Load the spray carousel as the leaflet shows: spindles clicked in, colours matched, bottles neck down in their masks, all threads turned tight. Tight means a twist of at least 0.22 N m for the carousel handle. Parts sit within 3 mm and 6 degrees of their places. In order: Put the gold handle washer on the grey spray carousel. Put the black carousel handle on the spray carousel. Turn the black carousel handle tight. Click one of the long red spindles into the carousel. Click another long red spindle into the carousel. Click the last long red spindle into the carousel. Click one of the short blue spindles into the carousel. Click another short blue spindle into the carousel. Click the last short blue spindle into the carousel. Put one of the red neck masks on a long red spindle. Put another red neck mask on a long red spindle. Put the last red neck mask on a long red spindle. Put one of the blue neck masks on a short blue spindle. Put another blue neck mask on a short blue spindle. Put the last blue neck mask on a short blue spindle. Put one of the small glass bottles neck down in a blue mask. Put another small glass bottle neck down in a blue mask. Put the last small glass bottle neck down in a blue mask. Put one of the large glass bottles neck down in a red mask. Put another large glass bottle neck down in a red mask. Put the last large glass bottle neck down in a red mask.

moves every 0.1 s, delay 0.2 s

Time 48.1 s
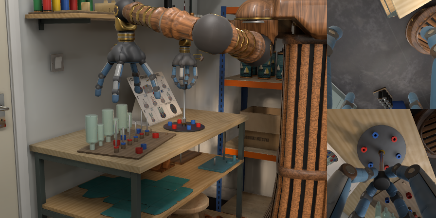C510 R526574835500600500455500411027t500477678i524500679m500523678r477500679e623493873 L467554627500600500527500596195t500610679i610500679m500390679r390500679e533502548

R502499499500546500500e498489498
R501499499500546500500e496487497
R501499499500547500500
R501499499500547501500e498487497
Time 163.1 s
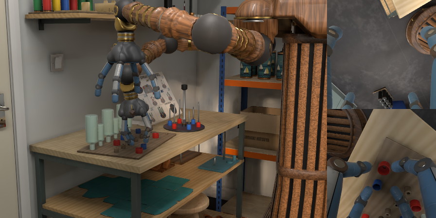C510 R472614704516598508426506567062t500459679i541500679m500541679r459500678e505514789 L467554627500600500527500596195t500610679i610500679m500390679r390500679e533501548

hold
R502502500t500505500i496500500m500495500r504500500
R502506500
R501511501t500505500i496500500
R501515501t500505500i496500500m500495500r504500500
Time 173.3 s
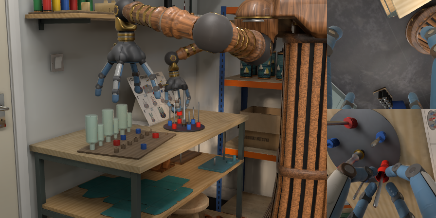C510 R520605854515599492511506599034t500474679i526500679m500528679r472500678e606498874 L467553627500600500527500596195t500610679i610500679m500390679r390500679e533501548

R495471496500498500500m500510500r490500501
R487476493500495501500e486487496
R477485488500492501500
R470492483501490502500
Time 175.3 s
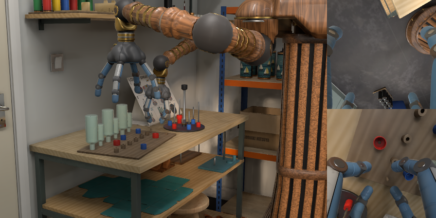C510 R488611782489599494422495562062t500459679i541500679m500541679r459500679e561508862 L467554627500600500527500596195t500610679i610500679m500390679r390500679e533501548

R503506476498492503500
R502504485498495502500
R501501494499497501500
hold
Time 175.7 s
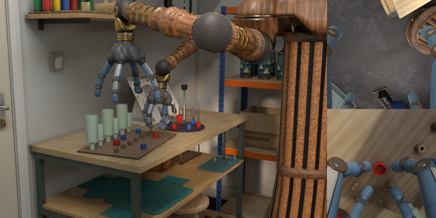C510 R489615770486599490414494551062t500459679i541500679m500541679r459500679e555513859 L467554627500600500527500596195t500610679i610500679m500390679r390500679e533500548

hold
R501502501t500503500i497500500m500497500r504500500
R501505501t500505500i495500500m500495500r506500500
R501510501t500505500i495500500m500495500
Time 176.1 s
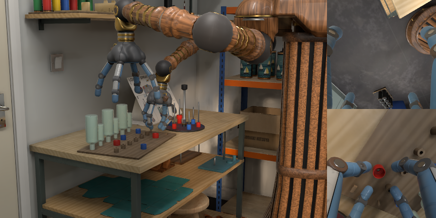C510 R489615770486598489414493550061t500459679i541500679m500541679r460500679e555513859 L467554627500600500527500596195t500610679i610500679m500390679r390500679e533500548

R501514500t500505500i494500500m500495500r506500500
R501516500t500505500i494500500m500495500r506500500
R501515501t500505500i494500500m500495500r506500500
R502511501t500505500i494500500m500494500r506500500
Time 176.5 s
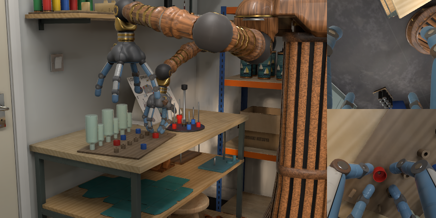C510 R489621770486598489414494550048t500466679i534500679m500534679r467500679e555518858 L467554627500600500527500596195t500610679i610500679m500390679r390500679e533500548

R502506501t500505500i494500500m500494500r506500500
R501502501t500505500i494500500m500494500r506500500
Rt500505500i494500500m500494500r507500500
Rt500505500i494500500m500494500r507500500
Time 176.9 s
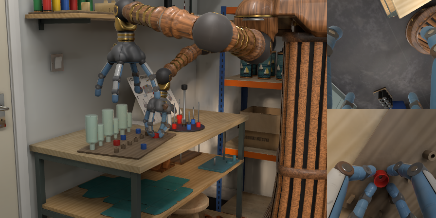C510 R489624770486598489414494550035t500472679i527500679m500528679r474500680e555520858 L467554627500600500527500596195t500610679i610500679m500390679r390500679e533500548

Rt500505500i497500499m500494499r502500499
Rt500500499i499500499m500497500
Rt500504498i491500496m500493497r509500496
Rt500508495i486500493m500488493r515500493
Rt500512494i482500491m500484491r519500491
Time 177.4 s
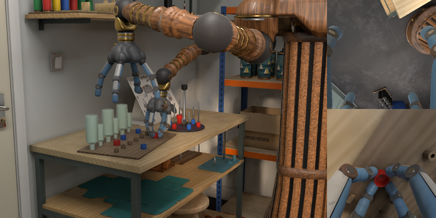C510 R489624770486598489414493550029t500475679i525500680m500524680r476500680e555520858 L467554627500600500527500596195t500610679i610500679m500390679r390500679e533500548

Rm500485492
Rt500510495
hold
R502496501r517499491
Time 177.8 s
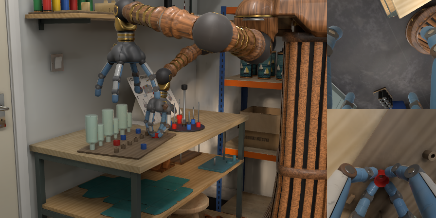C510 R489624770486598489414493550026t500476679i524499679m500522679r478500679e555520858 L467554627500600500527500596195t500610679i610500679m500390679r390500679e533500548

R502490502
R506481506500500499500
R511474510499500499500
R517468517498501498500
R522464523498501497500
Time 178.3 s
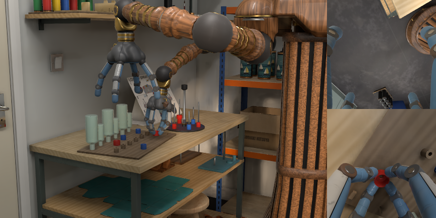C510 R490619771487599489414494550026t500476679i524499679m500522679r478500679e558516861 L467554627500600500527500596195t500610679i610500679m500390679r390500679e533500548

R526462527497500496500e537474515
R528463529496500495500e543474516
R529464531497501496500
R530465533498500497500
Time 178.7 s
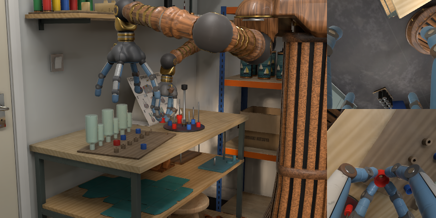C510 R500603781491599486414499551026t500476679i524499679m500522679r478500679e575505868 L467554627500600500527500596195t500610679i610500679m500390679r390500679e533502548

R533470533498500497500
R534472533e552483507
R535472534e554483504
R535472534e556484501
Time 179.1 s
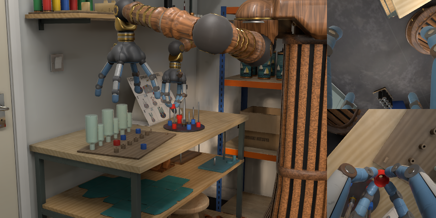C510 R513589795494598483415504552026t500476679i524499679m500522679r478500679e599497873 L467554627500600500527500596195t500610679i610500679m500390679r390500679e533501548

R535473534e556487498
R535473535e554487494
R534474534
R533477533500501500500
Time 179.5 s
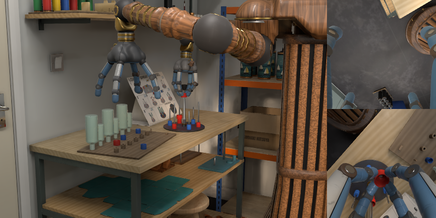C510 R528577810494598482415504552026t500476679i524499679m500522679r478500679e625490872 L467554627500600500527500596195t500610679i610500679m500390679r390500679e533501548

R531486532502503501500
R527497529504505503500e545500488
R519513523505505504500e533505491
R513526517505504504500i484501492m501486492r517498491e522511495
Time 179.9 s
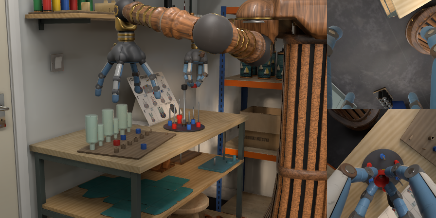C510 R542569824492598484416502555026t500476679i524499679m500522679r478500679e648489867 L467553627500600500527500596195t500610679i610500679m500390679r390500679e533501548

R507534510503503503500e511517500
R503535504502502502500e502518503
R502527501
R501517500
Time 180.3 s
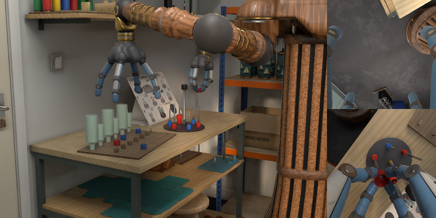C510 R546581831486598490419494559026t500476679i524499679m500522678r478499679e655496867 L467553627500600500527500596195t500610679i610500679m500390679r390500679e533501548

R502507499
R502502499
hold
hold
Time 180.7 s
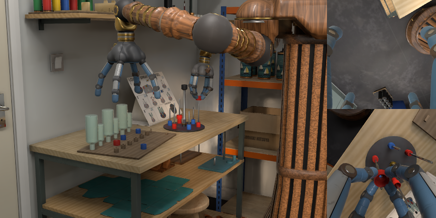C510 R546588831485598491420494559026t500476679i524500679m500522678r478499679e655499867 L467553627500600500527500596195t500610679i610500679m500390679r390500679e533501548

R500500500
R500502500
R501504499
R502507499
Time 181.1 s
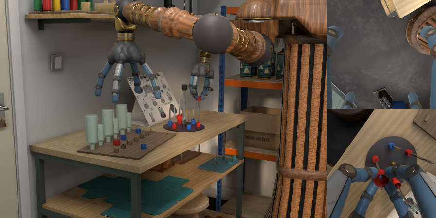C510 R546588831485599491420494559026t500476679i524500679m500522678r478499679e654499867 L467553627500600500527500596195t500610679i610500679m500390679r390500679e533501548

R501513500
R501519500
R501525500e497514504
R501529500e496516504
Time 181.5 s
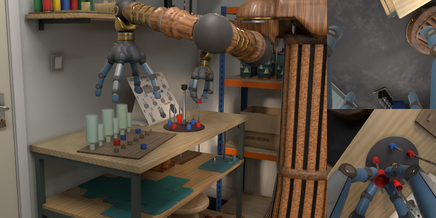C510 R546594831485599491420494559026t500476679i524500679m500522678r478499679e654504868 L467553627500600500527500596195t500610679i610500679m500390679r390500679e533501548

R501531500e496520504
R501532499e494523503
R501529499e495520502 Le498502501
R501525499e496517503
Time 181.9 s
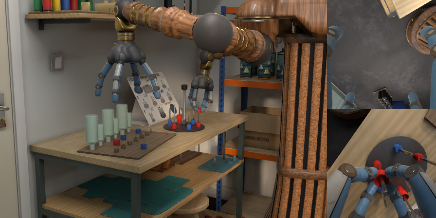C510 R546608831485598491420494559026t500476679i524500679m500522678r478499679e652512870 L467553627500600500527500596195t500610679i610500679m500390679r390500679e533501548

R501519500
R501514499t500511494i484500492m501487493
R501507500
R501503500
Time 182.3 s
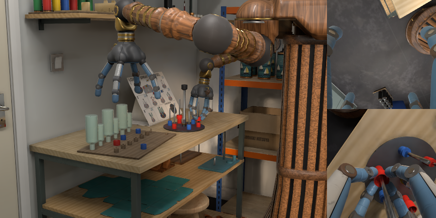C510 R546617831485598491420494559026t500476679i524499679m500522678r478499679e651518870 L467553627500600500527500596195t500610679i610500679m500390679r390500679e533502548

hold
hold
R501500500
hold
hold
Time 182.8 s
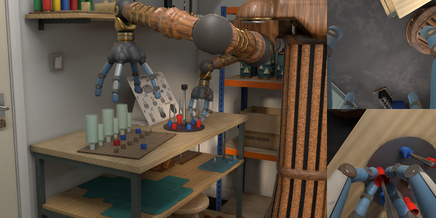C510 R546618831485599491420493559026t500476678i524499679m500522678r478500679e651519870 L467553627500600500527500596195t500610679i610500679m500390679r390500679e533502548

hold
R501495500t500505498i492500497m501493497r509499496
R501490500t500499500i499500500m500499500r501500500
R501482499i501500500m500501500r499500500
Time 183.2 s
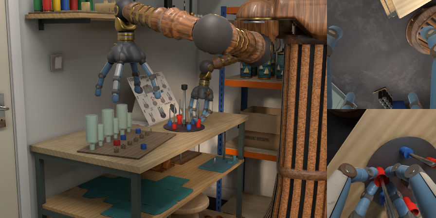C510 R546618831485599491420494559026t500476678i524499679m500522678r478500679e651519870 L467554627500600500527500596195t500610679i610500679m500390679r390500679e533502548

R501475499t500499499i501500499m500502499r499500499
R501469499t500499499i502500499m500502499r498500499e501479499
R501466500t500498500i503500500m500503500r497500500e503475499
R500464500t500492501i509500500m500509501r489500500e502475498
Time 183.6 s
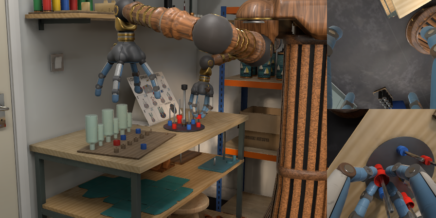C510 R546609831485598491420493559030t500474678i526499679m500524678r476500680e653512869 L467553627500600500527500596195t500610679i610500679m500390679r390500679e533502548

R500463500t500486501i513501500m500514501r485500500e501475497
R501460499t500487500i513501499m500514500r486500499e504477496
R501456500i508501500m500509500e505475495
R501453500i504500500r496500500e504474494
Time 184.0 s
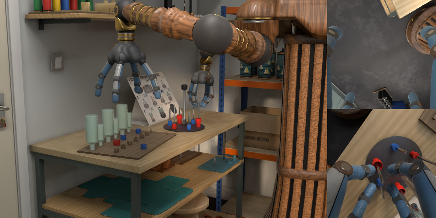C510 R546593831485599491420493559051t500463679i535500679m500535679r465500679e654501868 L467554627500600500527500596195t500610679i610500679m500390679r390500679e533502548

R501450500e503471492
R500447500e504473492
R499446501e503475492
R496446503e498486497
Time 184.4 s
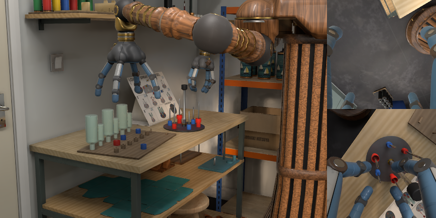C510 R546572831485599492420493559062t500458679i541500679m500541679r459500679e657488864 L467554627500600500527500596195t500610679i610500679m500390679r390500679e533502548

R494448506501499500500e491501504
R489452510502499500500e482512511
R484458511503499500500e475502510
R479471505503498499500e471488507
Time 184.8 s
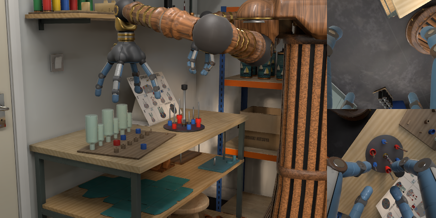C510 R544549833485599493419492559063t500458679i541500679m500541679r459500679e655486865 L467553627500600500527500596195t500610679i610500679m500390679r390500679e533502548

R476484495504498499500e464496511
R473501483504499500500e457509515
R471515474503499501500
R470523468503498501500
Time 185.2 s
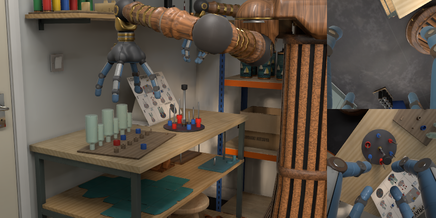C510 R534538833486599497418490556063t500458679i541500679m500541679r459500679e640486869 L467554627500600500527500596195t500610679i610500679m500390679r390500679e533502548

R470525465
R470526464502499501500e447496503
R470527464503498501500e445497501
R470527464e443499498
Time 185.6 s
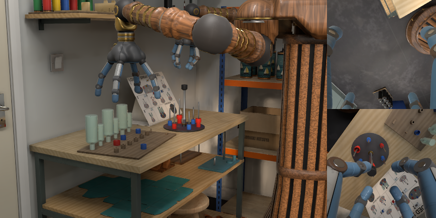C510 R521549819486599501417488554063t500458679i541500679m500541679r459500679e618485872 L467553627500600500527500596195t500610679i610500679m500390679r390500679e533502548

R470527464502499502500
R470526465503499502500
R471526464502498501500
R473525462502498501500e442507486
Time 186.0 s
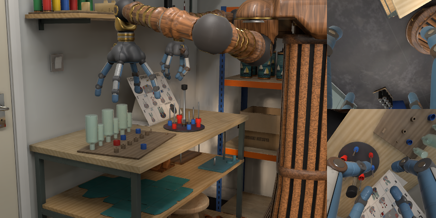C510 R507561804485599505416485552063t500458679i541500679m500541679r459500679e592485869 L467554627500600500527500596195t500610679i610500679m500390679r390500679e533501548

R477523460502498502500e445504482
R483519456502498501500
R487516452502498501500
R490515450e447505471
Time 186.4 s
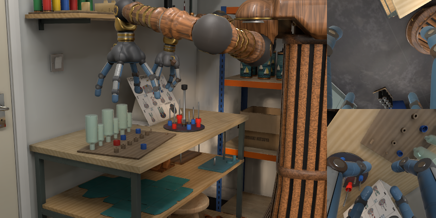C510 R496572787484598508415482549063t500458679i541500679m500541679r459500679e567487861 L467554627500600500527500596195t500610679i610500679m500390679r390500679e533501548

R493514449501499501500e449503467
R494512448502498500500
R494512448
R494513449501498501500e455509459
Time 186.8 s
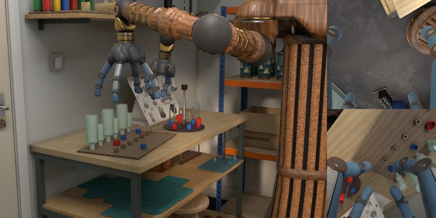C510 R491578764484598511414481547063t500458679i541500679m500541679r459500679e544489847 L467554627500600500527500596195t500610679i610500679m500390679r390500679e533501548

R494513449501498501500e458508457
R494512448502498500500e459510453
R494512448502498500500e462511450
R494512448501498501500e467511450
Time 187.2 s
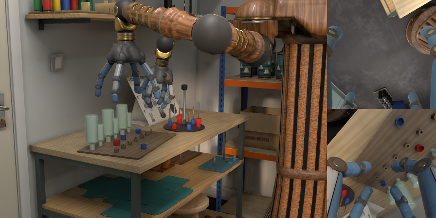C510 R488584741484598513413480544063t500458679i541500679m500541679r459500679e525492827 L467554627500600500527500596195t500610679i610500679m500390679r390500679e533501548

R493512449501498501500e471512451
R493513452501498500500e474514450
R491513457501498500500e479514454
R486514471e486514466
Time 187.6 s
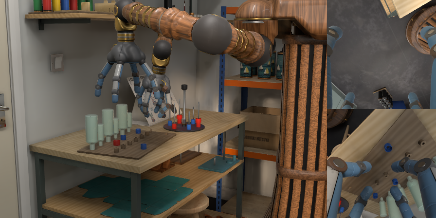C510 R484590718484597516412478541063t500458679i541500679m500541679r459500679e512497804 L467554626500600500527500596195t500610679i610500679m500390679r390500679e533501548

R480516487500499501500e492514481
R473517507e498512499
R468519523
R465519532
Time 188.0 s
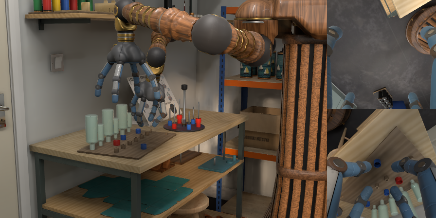C510 R477597707484597517411478540063t500458679i541500679m500541679r459500679e508502795 L467554626500600500527500596195t500610679i610500679m500390679r390500679e533501548

R464519535e504514516
R463520535500499501500e504512514
R464519534e503514511
R468517531e502515508
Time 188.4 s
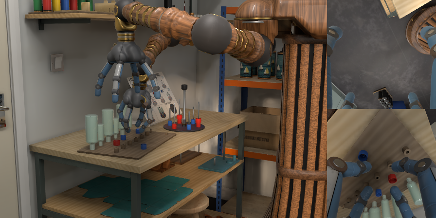C510 R461606721484597517411478539063t500458679i541500679m500541679r459500679e510508802 L467554627500600500527500596195t500610679i610500679m500390679r390500679e533501548

R473514527500500501500e502510506
R481510519
R489506512
R495502506
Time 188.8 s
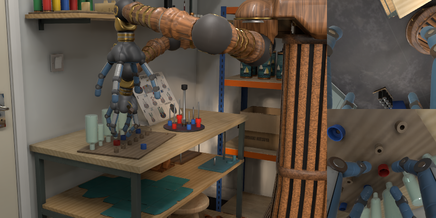C510 R447614733484597517410478539063t500458679i541500679m500541679r459500679e511512805 L467554627500600500527500596195t500610679i610500679m500390679r390500679e533502548

hold
hold
hold
hold
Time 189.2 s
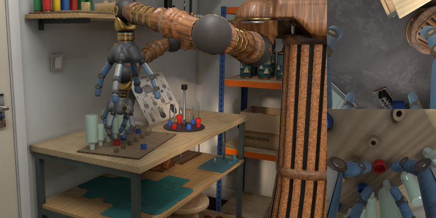C510 R445615734483597517411478539063t500458679i541500679m500541679r459500679e511513806 L467554627500600500527500596195t500610679i610500679m500390679r390500679e533501548

hold
R502502501t500505500i495500500m500495500r505500500
R502505501
R501510501i495500500m500495500r505500500
R501513501t500505500i495500500m500495500r505500500
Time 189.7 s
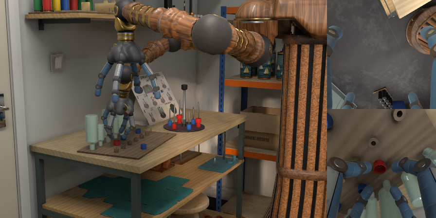C510 R445616735483597517411478539056t500462679i538500679m500538679r462500679e511514806 L467554627500600500527500596195t500610679i610500679m500390679r390500679e533501548

R501515500500500500500i495500500m500495500r505500500
R501515500t500504500i495500500m500495500r505500500
R502511500t500505500i495500500m500494500r506500500e498506495
R502506501i495500500m500494500r505500500
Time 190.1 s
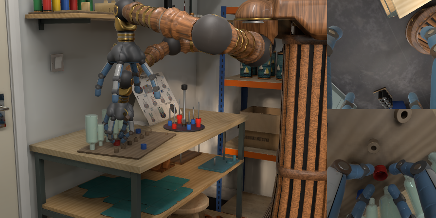C510 R445623735484597517411478539045t500467679i532500679m500532679r467500679e510519805 L467554627500600500527500596195t500610679i610500679m500390679r390500679e533501548

Rt500505500i495500500m500494500r506500500
Rt500504501i495500500m500494500r506500500
Rt500504501i495500500m500494500r506500500
Rt500505500i495500500m500494500r506500500
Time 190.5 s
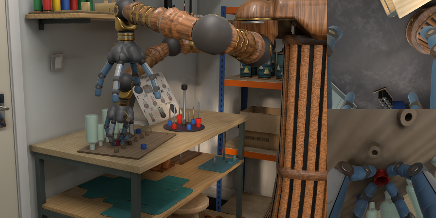C510 R445624734484597517411478539033t500473679i527500679m500526679r474500679e510519805 L467554626500600500527500596195t500610679i610500679m500390679r390500679e533501548

Rt500506499i494500499m500498499r502500499
Rt500504498i495500497m500494497r506500497
Rt500507496i490500494m500489494r511500494
Rt500510494i485500492m500483491r517500491
